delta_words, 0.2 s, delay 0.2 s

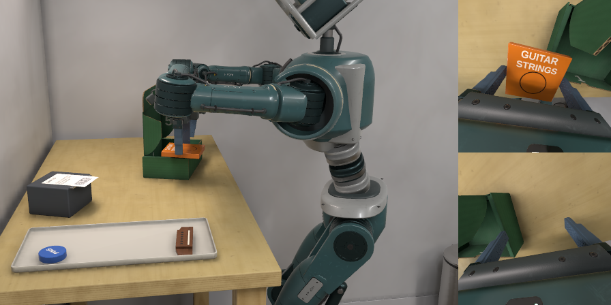R -136 445 1779, -16 97 -17, 11 18 98, 110. L -129 402 1476, -1 100 -2, 11 2 99, 103. Base. Camera 512, 0 27 96, 100 0 0

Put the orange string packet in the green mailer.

R right 1 down 5 away 1 tipaway 1 L right 4 down 2 away 105 tipaway 1 cw 1 close 3 B500500500
